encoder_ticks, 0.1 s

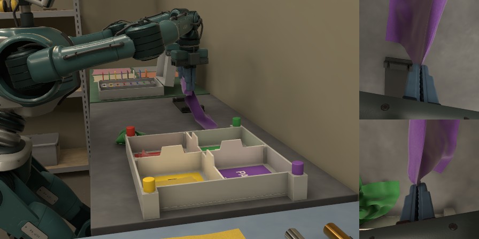R joints 101 14 -89 74 100 -95 -41, 513 -33 150, 1 2 -100, 98 20 1, 2. L joints 99 33 -84 81 96 -102 -45, 525 173 159, -1 0 -100, -100 6 1, 2. Torso joints 306. Base. Camera 232 -1376 401, 17 95 -25, 98 -19 -4
3202,2212,1033,2896,3185,963,1582,2,3172,2422,1092,2964,3141,888,1539,2,306,0,0,2048

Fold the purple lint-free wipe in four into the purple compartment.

3239,2181,1032,2839,3213,939,1604,3,3198,2426,1102,2944,3149,856,1531,3,305,0,0,2048
